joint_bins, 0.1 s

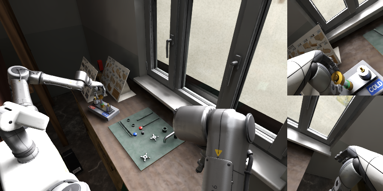R joints 86 109 -46 102 -89 98 -137, 455 -480 1224, 0 1 -100, 88 -48 0, 104, tips 9 -10 133, 25 112 135, 7 113 135, -11 113 131. L joints 102 99 -117 120 65 -42 59, 593 483 941, -3 1 -100, -99 -10 3, 34, tips 14 -24 134, 26 -74 135, 7 -76 135, -11 -46 60. Torso joints 621. Base. Camera 101 -566 1690, 55 61 -57, 71 -70 -5

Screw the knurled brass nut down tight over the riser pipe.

128 128 128 128 128 128 128 255 128 128 128 128 128 128 128 128 128 128 128 128 127 128 128 128 127 128 128 48 128 128 128 128 128 128 128 128 128 128 128 128 128 128 128 128
